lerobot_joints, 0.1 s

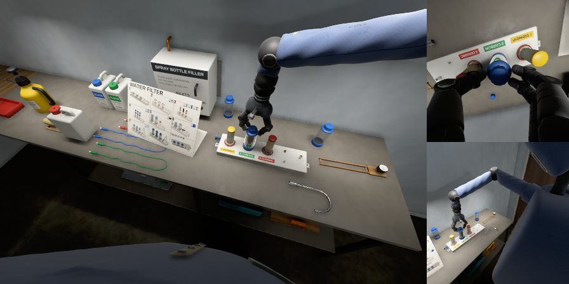R joints 100 19 -114 102 -68 5 103, 725 -2 181, 0 0 -100, 35 94 0, 48, tips 0 -35 177, 15 37 178, -15 34 178. Torso joints 797. Base. Camera 130 17 825, 58 17 -80, 28 -96 0
{"j1.pos": 99.8, "j2.pos": 18.6, "j3.pos": -114.1, "j4.pos": 102.0, "j5.pos": -67.7, "j6.pos": 4.6, "j7.pos": 102.6, "grip.pos": 31, "thumb_x.pos": 0.0, "thumb_y.pos": -34.6, "thumb_z.pos": 176.6, "index_x.pos": 15.2, "index_y.pos": 37.4, "index_z.pos": 178.4, "middle_x.pos": -15.2, "middle_y.pos": 33.6, "middle_z.pos": 177.9, "t1.pos": 797.3, "forward.pos": 0.0, "left.pos": 0.0, "turn_left.pos": 0.0}

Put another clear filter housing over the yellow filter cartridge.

{"j1.pos": 101.4, "j2.pos": 18.0, "j3.pos": -116.2, "j4.pos": 102.3, "j5.pos": -65.7, "j6.pos": 5.7, "j7.pos": 85.7, "grip.pos": 30, "thumb_x.pos": 0.0, "thumb_y.pos": -34.7, "thumb_z.pos": 176.8, "index_x.pos": 15.2, "index_y.pos": 33.6, "index_z.pos": 178.0, "middle_x.pos": -15.2, "middle_y.pos": 33.9, "middle_z.pos": 177.8, "t1.pos": 796.7, "forward.pos": -0.2, "left.pos": 0.0, "turn_left.pos": 0.0}
